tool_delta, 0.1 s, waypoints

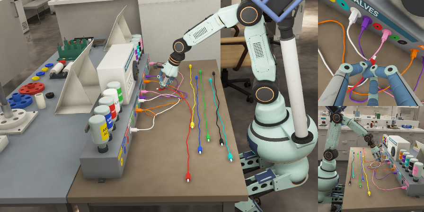R -47 688 1507, -47 87 13, 13 -8 99, 5, tips 0 -7 144, -10 -6 127, -5 12 148. Base. Camera 767, -4 47 88, 100 9 0

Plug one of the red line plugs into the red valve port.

R533481529507509480495t500512492i501500501m509484493 B500500500
